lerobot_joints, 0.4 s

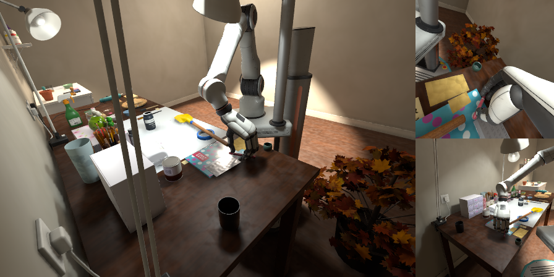R joints -65 15 113 12 73 -138, 166 432 35, 13 -5 -99, -95 26 -14, 35, tips 21 39 177, 30 94 178, 6 95 178, -18 95 173, -39 98 155. Torso joints 364. Camera 214 1148 507, 10 -87 -49, -99 -7 -9
{"j1.pos": -64.5, "j2.pos": 14.9, "j3.pos": 113.3, "j4.pos": 11.8, "j5.pos": 73.2, "j6.pos": -138.0, "grip.pos": 25, "thumb_x.pos": 20.9, "thumb_y.pos": 38.5, "thumb_z.pos": 177.2, "index_x.pos": 29.8, "index_y.pos": 94.0, "index_z.pos": 178.1, "middle_x.pos": 5.7, "middle_y.pos": 94.8, "middle_z.pos": 177.7, "ring_x.pos": -17.7, "ring_y.pos": 94.8, "ring_z.pos": 172.9, "little_x.pos": -39.3, "little_y.pos": 97.8, "little_z.pos": 155.5, "t1.pos": 363.8}

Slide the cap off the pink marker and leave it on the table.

{"j1.pos": -65.2, "j2.pos": 15.7, "j3.pos": 114.3, "j4.pos": 12.3, "j5.pos": 70.4, "j6.pos": -136.9, "grip.pos": 33, "thumb_x.pos": 21.6, "thumb_y.pos": 31.8, "thumb_z.pos": 176.6, "index_x.pos": 29.8, "index_y.pos": 100.9, "index_z.pos": 178.1, "middle_x.pos": 5.6, "middle_y.pos": 101.3, "middle_z.pos": 178.4, "ring_x.pos": -17.7, "ring_y.pos": 100.8, "ring_z.pos": 172.8, "little_x.pos": -39.3, "little_y.pos": 103.8, "little_z.pos": 155.5, "t1.pos": 363.6}
